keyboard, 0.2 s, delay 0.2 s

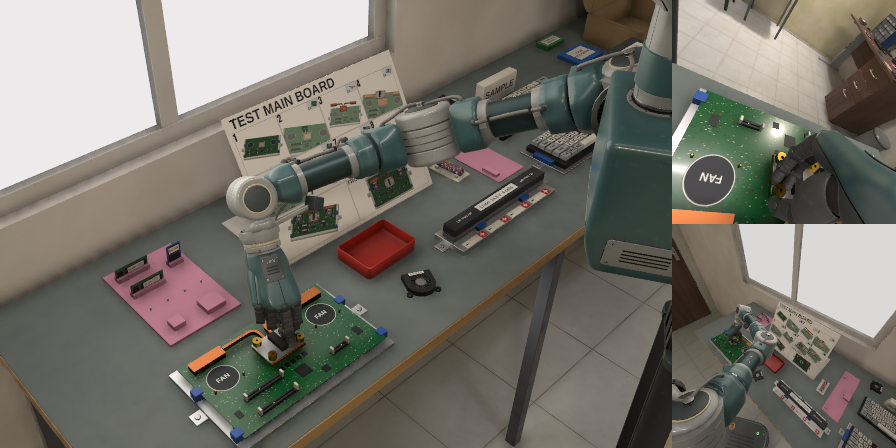R -88 951 924, -3 100 8, 38 8 -92, 11, tips 14 33 125, 23 59 125, 6 59 125, -10 40 66, -22 39 59. Base. Camera 1802, 0 63 78, 100 0 0

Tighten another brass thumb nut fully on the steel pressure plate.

> e20 x11 thumb 1 13 -5 index -1 -7 -4 middle -1 -6 -2 ring 0 0 -3 little 1 1 -2
